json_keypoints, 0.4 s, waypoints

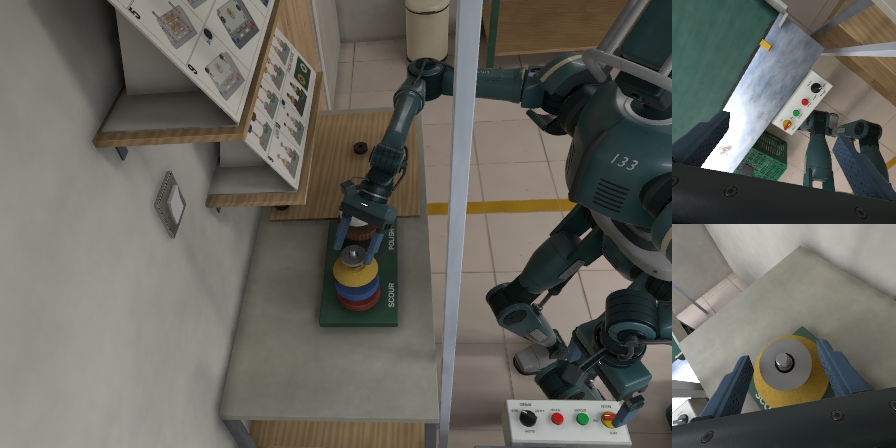R 615 -89 983, 57 40 -71, 58 -82 0, 68. L 349 361 1012, 0 0 -100, 0 -100 0, 110. Base. Camera 781 654 1906, -13 -66 -74, -94 31 -12
{"right": {"points": [546.5, -137.3, 1068.6, 589.6, -52.8, 982.9, 640.5, -124.9, 982.9]}, "left": {"points": [349.0, 360.5, 1132.1, 349.2, 295.6, 1012.1, 349.0, 425.6, 1012.1]}, "base": [0.0, 0.0, 0.000]}

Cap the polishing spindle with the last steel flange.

{"right": {"points": [438.5, -224.0, 1077.1, 486.2, -141.9, 991.6, 533.2, -216.5, 991.6]}, "left": {"points": [348.9, 360.5, 1131.8, 349.0, 295.6, 1011.8, 348.9, 425.6, 1011.9]}, "base": [0.0, -0.1, 0.000]}
